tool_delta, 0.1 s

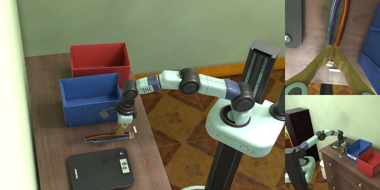R 19 1399 1160, -12 99 -2, -15 0 99, 0. Camera 2385, 5 72 69, 100 -7 0

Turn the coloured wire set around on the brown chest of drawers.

R504499512500502500501
